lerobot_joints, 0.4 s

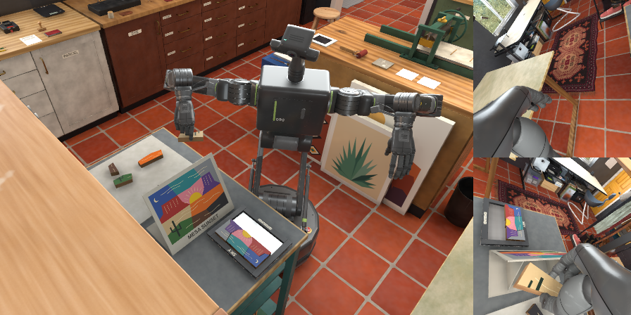R joints 119 111 -75 136 103 -85 12, 272 -385 1031, 0 0 -100, 97 26 0, 12, tips 15 29 124, 15 66 125, 6 45 63, -10 43 56, -22 42 51. L joints 109 97 -68 135 91 -87 39, 328 363 1042, 0 0 -100, -100 0 0, 96, tips 15 12 123, 21 -106 124, 4 -106 125, -13 -107 122, -28 -104 102. Torso joints 225. Base. Camera 1310 -62 1913, -73 -10 -68, -15 99 1
{"right_j1.pos": 119.0, "right_j2.pos": 111.4, "right_j3.pos": -75.1, "right_j4.pos": 135.9, "right_j5.pos": 103.2, "right_j6.pos": -84.7, "right_j7.pos": 12.4, "right_grip.pos": 12, "right_thumb_x.pos": 15.4, "right_thumb_y.pos": 28.6, "right_thumb_z.pos": 123.9, "right_index_x.pos": 15.4, "right_index_y.pos": 65.7, "right_index_z.pos": 124.9, "right_middle_x.pos": 6.3, "right_middle_y.pos": 44.9, "right_middle_z.pos": 62.8, "right_ring_x.pos": -10.1, "right_ring_y.pos": 43.4, "right_ring_z.pos": 55.7, "right_little_x.pos": -21.8, "right_little_y.pos": 41.7, "right_little_z.pos": 51.1, "left_j1.pos": 108.9, "left_j2.pos": 97.1, "left_j3.pos": -68.1, "left_j4.pos": 135.2, "left_j5.pos": 90.6, "left_j6.pos": -86.8, "left_j7.pos": 38.6, "left_grip.pos": 100, "left_thumb_x.pos": 15.1, "left_thumb_y.pos": 12.0, "left_thumb_z.pos": 123.1, "left_index_x.pos": 21.1, "left_index_y.pos": -105.7, "left_index_z.pos": 124.2, "left_middle_x.pos": 4.0, "left_middle_y.pos": -106.2, "left_middle_z.pos": 125.3, "left_ring_x.pos": -12.5, "left_ring_y.pos": -106.9, "left_ring_z.pos": 121.6, "left_little_x.pos": -28.1, "left_little_y.pos": -104.4, "left_little_z.pos": 102.2, "t1.pos": 224.7, "forward.pos": 0.0, "left.pos": 0.0, "turn_left.pos": 0.0}

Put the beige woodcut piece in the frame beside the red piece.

{"right_j1.pos": 114.9, "right_j2.pos": 83.3, "right_j3.pos": -68.5, "right_j4.pos": 138.5, "right_j5.pos": 91.0, "right_j6.pos": -93.8, "right_j7.pos": 55.1, "right_grip.pos": 0, "right_thumb_x.pos": 16.2, "right_thumb_y.pos": 42.1, "right_thumb_z.pos": 120.0, "right_index_x.pos": 17.2, "right_index_y.pos": 52.8, "right_index_z.pos": 121.0, "right_middle_x.pos": 6.3, "right_middle_y.pos": 44.9, "right_middle_z.pos": 62.7, "right_ring_x.pos": -10.2, "right_ring_y.pos": 43.7, "right_ring_z.pos": 55.5, "right_little_x.pos": -21.1, "right_little_y.pos": 40.9, "right_little_z.pos": 51.9, "left_j1.pos": 108.9, "left_j2.pos": 97.2, "left_j3.pos": -68.0, "left_j4.pos": 135.3, "left_j5.pos": 90.7, "left_j6.pos": -86.8, "left_j7.pos": 38.6, "left_grip.pos": 100, "left_thumb_x.pos": 15.1, "left_thumb_y.pos": 12.0, "left_thumb_z.pos": 123.1, "left_index_x.pos": 21.1, "left_index_y.pos": -105.7, "left_index_z.pos": 124.2, "left_middle_x.pos": 4.0, "left_middle_y.pos": -106.2, "left_middle_z.pos": 125.3, "left_ring_x.pos": -12.5, "left_ring_y.pos": -106.9, "left_ring_z.pos": 121.6, "left_little_x.pos": -28.1, "left_little_y.pos": -104.4, "left_little_z.pos": 102.2, "t1.pos": 224.9, "forward.pos": 0.1, "left.pos": -0.1, "turn_left.pos": 0.0}
